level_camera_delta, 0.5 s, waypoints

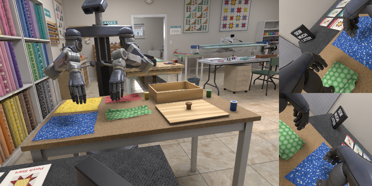R -311 256 817, 0 100 -1, 40 -1 -92, 55, tips 15 12 124, 21 82 125, 4 82 125, -13 82 122, -28 85 109. L -142 256 841, 0 100 0, 10 0 99, 55, tips 15 -12 124, 21 -82 125, 4 -82 125, -12 -82 121, -28 -84 109. Base. Camera 360, -1 28 96, 100 5 0

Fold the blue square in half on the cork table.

R498500500500500500501t500500500i500500500m500500500r500500500l500500500 L498500500500500500501t500500500i500500500m500500500r500500500l500500500 B495389498
